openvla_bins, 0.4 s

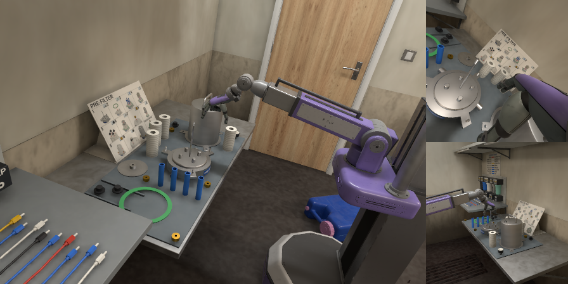R 6 -111 1443, -14 86 49, -97 -23 13, 93, tips 15 -10 122, 23 103 119, 6 105 123, -9 32 79, -18 32 70. Base. Camera 1555, 14 -86 -49

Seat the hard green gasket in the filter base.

120 166 88 128 128 128 214 128 138 128 128 120 130 128 118 128 128 128 128 128 128 128 128 128 128
